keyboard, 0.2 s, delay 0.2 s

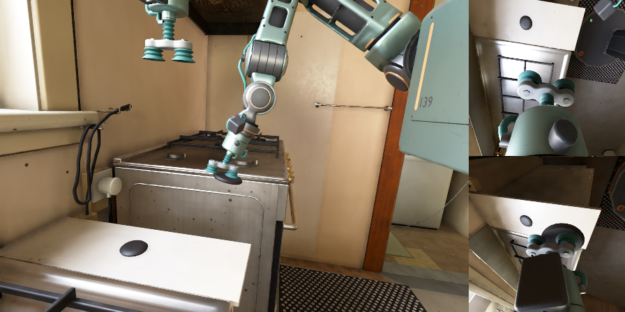R -26 151 536, -41 91 -1, 91 41 2, 0. L -97 -61 358, -3 100 7, 96 5 -29, 40. Camera 304, 1 20 98, 100 -5 0

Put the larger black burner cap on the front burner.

R> d9 r9 w45 k1 e6 l1
